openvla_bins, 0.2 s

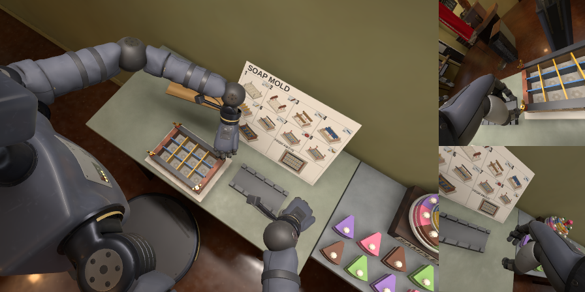R 200 201 843, -1 38 92, 75 -61 26, 36, tips 15 21 125, 24 72 126, 6 72 126, -10 40 66, -21 39 59. L 10 16 988, 4 39 92, 23 -90 37, 10, tips 15 -29 125, 15 -64 126, 7 -44 74, -10 -41 66, -21 -39 59. Base. Camera 1054, 1 -38 -93

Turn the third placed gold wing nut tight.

128 128 128 128 128 128 95 128 128 128 128 128 128 128 128 128 128 128 128 128 128 128 128 128 127 129 104 74 26 128 128 128 128 128 128 128 128 128 128 128 128 128 128 128 128 128 128
